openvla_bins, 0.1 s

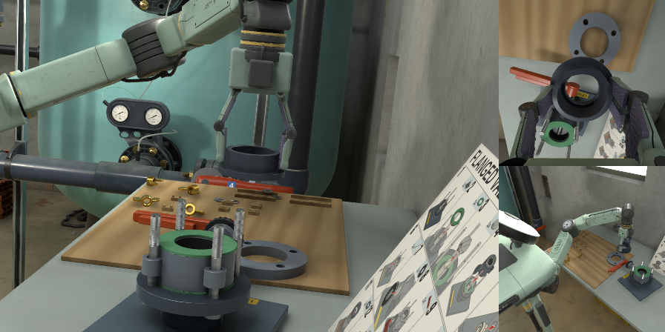R 4 -17 969, -9 98 20, 100 9 3, 76. Base. Camera 376, 8 -98 -20

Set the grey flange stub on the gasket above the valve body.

120 132 107 128 138 130 144 128 128 128
